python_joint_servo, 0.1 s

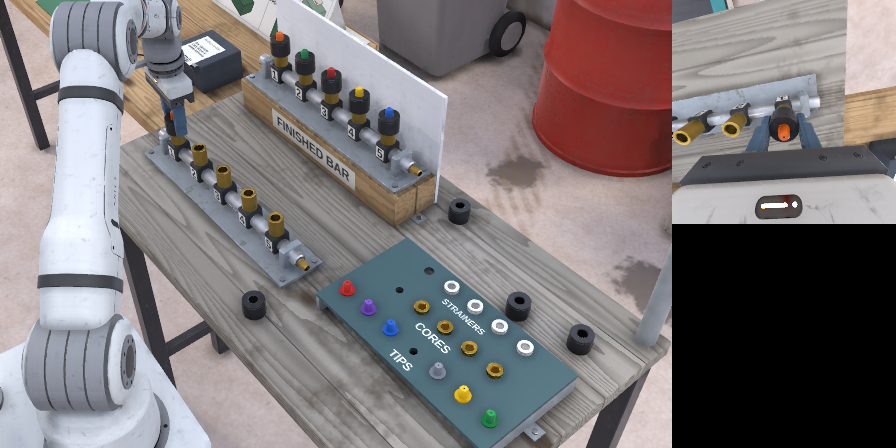R joints -54 47 75 0 59 56, 440 530 98, 0 0 -100, 3 100 0, 36. Torso joints 517. Base. Camera -29 -668 1048, 41 59 -70, 82 -58 -1
arm.servo_j([-0.948, 0.820, 1.302, 0.002, 1.024, 0.980])
arm.gripper.move(0.036)
torso.move(0.517)
base.move(0.000, 0.000, 0.000)

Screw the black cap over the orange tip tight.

arm.servo_j([-0.947, 0.820, 1.303, 0.004, 1.022, 1.397])
arm.gripper.move(0.000)
